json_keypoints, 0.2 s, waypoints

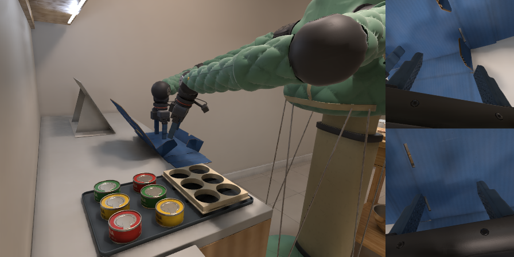R 718 -271 889, 0 0 -100, -24 97 0, 80. L 697 -78 958, 22 -28 -94, 46 88 -16, 79. Base. Camera 904 801 1204, -30 -92 -25, -95 30 5
{"right": {"points": [718.1, -270.3, 1009.2, 729.6, -319.1, 889.3, 705.6, -222.0, 889.2]}, "left": {"points": [671.3, -44.0, 1070.2, 719.9, -34.3, 950.2, 674.5, -121.2, 965.8]}, "base": [0.0, 0.0, 0.000]}

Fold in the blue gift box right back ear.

{"right": {"points": [730.8, -314.2, 1028.4, 741.8, -363.1, 908.4, 718.2, -265.9, 908.4]}, "left": {"points": [669.0, -53.0, 1078.4, 725.2, -33.8, 958.9, 646.2, -119.8, 965.1]}, "base": [0.0, 0.0, 0.001]}
